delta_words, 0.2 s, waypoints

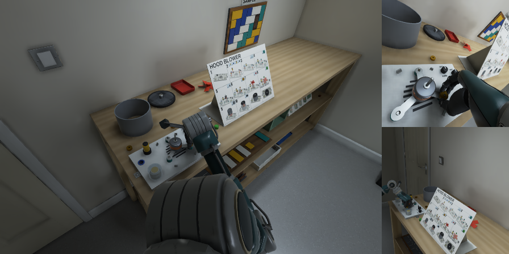R -5 561 504, -9 100 0, 9 1 100, 14, tips 15 33 123, 24 61 124, 5 64 124, -11 43 55, -22 42 51. Base. Head -83 43. Camera 1488, 0 68 73, 100 0 0

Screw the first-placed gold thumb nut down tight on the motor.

R right 0 tipaway 0 open 1t498499500i500501500m500501500r500500500l501499501 E500500
